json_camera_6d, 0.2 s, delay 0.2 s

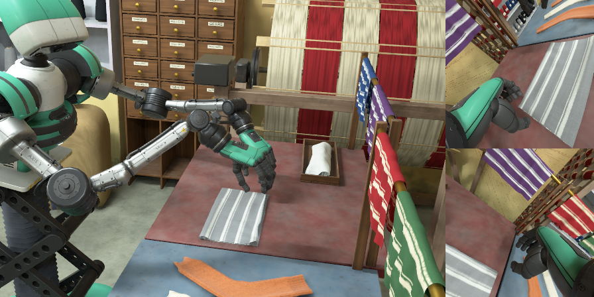R 83 94 1205, 21 92 34, 96 -13 -25, 32, tips 15 24 124, 21 70 125, 4 70 125, -13 71 122, -27 73 110. L 96 83 1479, 0 93 36, -68 -27 68, 50, tips 15 -14 124, 21 -79 125, 4 -80 125, -13 -79 121, -28 -81 109. Base. Camera 1513, 3 -92 -39
{"right": {"position": [0.083, 0.094, 1.205], "rotation": [0.186, -0.375, 0.908, 0.961, -0.125, -0.248], "gripper": 0.032, "thumb": [0.015, 0.024, 0.124], "index": [0.021, 0.070, 0.125], "middle": [0.004, 0.070, 0.125], "ring": [-0.013, 0.071, 0.122], "little": [-0.027, 0.073, 0.110]}, "left": {"position": [0.096, 0.083, 1.479], "rotation": [-0.734, 0.242, -0.635, -0.680, -0.267, 0.683], "gripper": 0.050, "thumb": [0.015, -0.014, 0.124], "index": [0.021, -0.079, 0.125], "middle": [0.004, -0.080, 0.125], "ring": [-0.013, -0.079, 0.121], "little": [-0.028, -0.081, 0.109]}, "base": [0.000, 0.000, 0.000]}

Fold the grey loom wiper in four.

{"right": {"position": [0.086, 0.034, 1.181], "rotation": [0.186, -0.380, 0.906, 0.912, -0.276, -0.303], "gripper": 0.032, "thumb": [0.015, 0.023, 0.124], "index": [0.021, 0.070, 0.125], "middle": [0.004, 0.071, 0.125], "ring": [-0.013, 0.070, 0.122], "little": [-0.027, 0.073, 0.110]}, "left": {"position": [0.086, 0.083, 1.482], "rotation": [-0.894, 0.142, -0.424, -0.447, -0.318, 0.836], "gripper": 0.050, "thumb": [0.015, -0.014, 0.124], "index": [0.021, -0.079, 0.125], "middle": [0.004, -0.080, 0.125], "ring": [-0.013, -0.080, 0.122], "little": [-0.028, -0.081, 0.109]}, "base": [0.000, 0.000, 0.000]}
